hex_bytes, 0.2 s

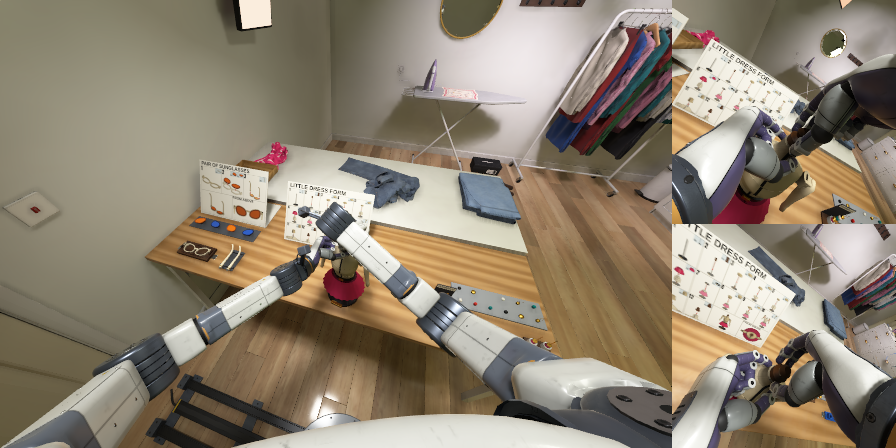R 33 561 464, 0 100 0, 45 0 89, 29, tips 16 23 124, 25 67 125, 4 69 125, -10 43 56, -22 42 51. L 25 592 461, 91 35 21, 23 0 -97, 19, tips 16 -24 124, 15 -70 125, 6 -45 63, -10 -43 56, -22 -42 51. Base. Head -8 46. Camera 894, 0 72 70, 100 0 0

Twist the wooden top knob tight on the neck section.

8008008007FF802791AFC7F181280080081480080F8058008047ED8508087DA828800800800800800800F6F800800800800800800800800800800800800800800800800800800800800
